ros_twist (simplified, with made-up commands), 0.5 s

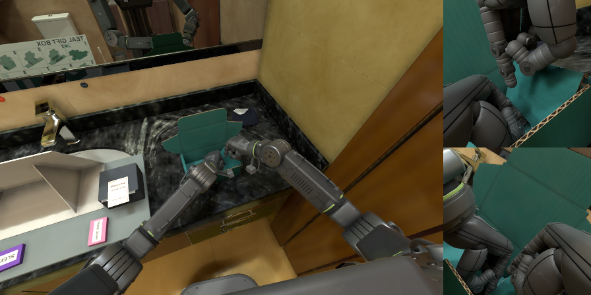R 535 -106 76, 20 37 -91, 78 50 38, 0, tips 17 37 67, 14 40 104, 5 37 62, -9 34 56, -18 32 50. L 537 -92 15, 17 -40 -90, -98 6 -21, 0, tips 18 -37 68, 14 -42 105, 5 -37 63, -8 -34 56, -19 -33 50. Base. Head -10 51. Camera 128 -14 638, 62 -11 -78, -17 -98 0

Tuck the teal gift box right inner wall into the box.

right_twist: {linear: {x: 0.001, y: -0.034, z: -0.022}, angular: {x: -0.18, y: 0.29, z: 0.02}}
right_gripper: {position: 0.000}
right_thumb: {thumb_x: 0.000, thumb_y: 0.000, thumb_z: 0.000}
right_index: {index_x: 0.001, index_y: 0.005, index_z: 0.001}
right_middle: {middle_x: 0.000, middle_y: 0.000, middle_z: 0.000}
right_ring: {ring_x: 0.000, ring_y: 0.000, ring_z: 0.000}
right_little: {little_x: 0.000, little_y: 0.000, little_z: 0.000}
left_twist: {linear: {x: 0.000, y: 0.000, z: 0.000}, angular: {x: 0.00, y: 0.00, z: 0.00}}
left_gripper: {position: 0.000}
left_thumb: {thumb_x: 0.000, thumb_y: 0.000, thumb_z: 0.000}
left_index: {index_x: 0.000, index_y: 0.000, index_z: 0.000}
left_middle: {middle_x: 0.000, middle_y: 0.000, middle_z: 0.000}
left_ring: {ring_x: 0.000, ring_y: 0.000, ring_z: 0.000}
left_little: {little_x: 0.000, little_y: 0.000, little_z: 0.000}
cmd_vel: {linear: {x: 0.000, y: 0.000}, angular: {z: 0.000}}
head: {pan: 0.00, tilt: 0.00}
